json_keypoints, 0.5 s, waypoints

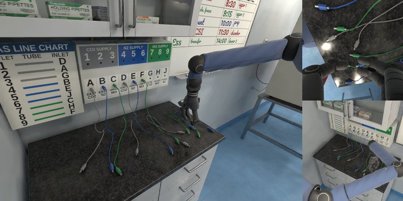R 729 -419 102, -4 -8 -100, 89 -45 0, 22, tips 0 -23 158, 15 22 160, -15 22 160. Base. Camera 367 320 644, 60 -64 -47, -70 -71 7
{"arm": {"points": [734.2, -408.6, 221.6, 710.2, -409.1, 102.2, 747.8, -428.2, 102.2], "thumb": [0.0, -23.0, 158.5], "index": [15.2, 21.6, 159.9], "middle": [-15.2, 21.7, 159.8]}, "base": [0.0, 0.0, 0.000]}

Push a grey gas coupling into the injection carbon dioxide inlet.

{"arm": {"points": [767.1, -376.5, 139.2, 744.7, -375.1, 19.4, 782.5, -393.7, 19.6], "thumb": [0.0, -22.8, 158.2], "index": [15.2, 21.3, 160.0], "middle": [-15.2, 22.5, 159.8]}, "base": [0.0, 0.0, -0.001]}
